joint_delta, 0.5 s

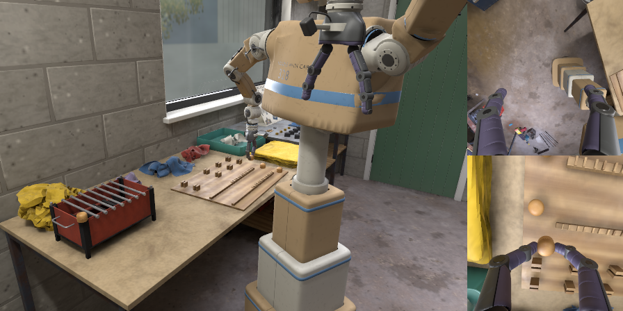R joints -14 72 -118 70 40 -3 65, -145 -588 69, 1 0 -100, 83 56 1, 22, tips 0 -18 144, 0 21 146. L joints 157 42 -135 110 -84 44 -129, 314 359 562, 0 0 -100, 0 -100 0, 126, tips 0 75 146, 0 -74 147. Torso joints 724. Base. Camera 792 799 672, -48 -81 -34, -86 51 1

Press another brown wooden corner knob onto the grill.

R500500500499500500501485t500536478i500448462 L500500500500500501501500 B587512517
